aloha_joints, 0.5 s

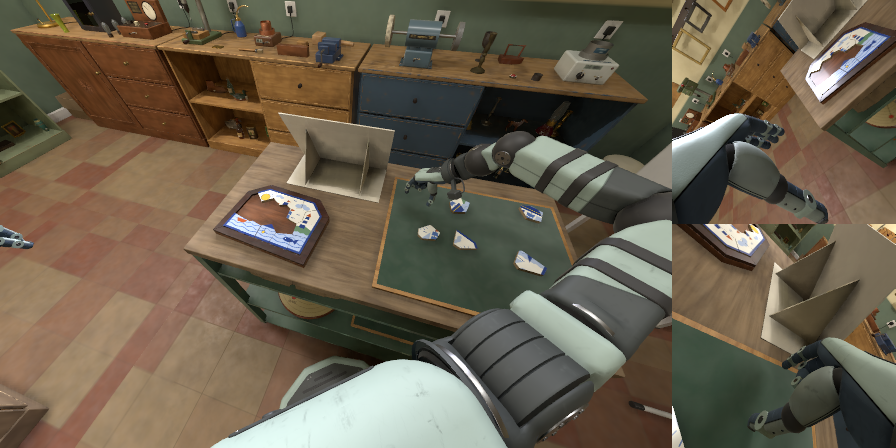R joints 158 77 16 97 44 -18 -93, 474 -433 75, 0 2 -100, 91 42 1, 42, tips 13 2 104, 12 77 106, 5 36 62, -8 34 56. L joints 169 71 47 99 80 -29 -88, 423 376 274, 1 0 -100, -87 50 -1, 81, tips 13 10 103, 18 -89 104, 3 -90 105, -11 -90 102. Torso joints 678. Base. Head -21 53. Camera 120 -27 564, 56 -22 -80, -37 -93 0
[2.946, 1.240, 0.817, 1.735, 1.400, -0.508, -1.544, 1.00, 0.013, 0.010, 0.103, 0.018, -0.089, 0.104, 0.003, -0.090, 0.105, -0.011, -0.090, 0.102, 2.763, 1.351, 0.283, 1.691, 0.775, -0.307, -1.624, 0.52, 0.013, 0.002, 0.104, 0.012, 0.077, 0.106, 0.005, 0.036, 0.062, -0.008, 0.034, 0.056, 0.678, 0.000, 0.000, 0.000, -0.375, 0.919]

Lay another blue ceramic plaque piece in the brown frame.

[2.945, 1.241, 0.817, 1.738, 1.399, -0.506, -1.543, 1.00, 0.013, 0.010, 0.103, 0.018, -0.089, 0.104, 0.003, -0.089, 0.105, -0.011, -0.090, 0.102, 2.462, 1.228, 0.253, 1.042, 0.752, -0.979, -2.260, 0.55, 0.013, 0.001, 0.104, 0.013, 0.078, 0.106, 0.005, 0.036, 0.062, -0.008, 0.034, 0.055, 0.679, 0.000, 0.000, 0.000, -0.376, 0.919]
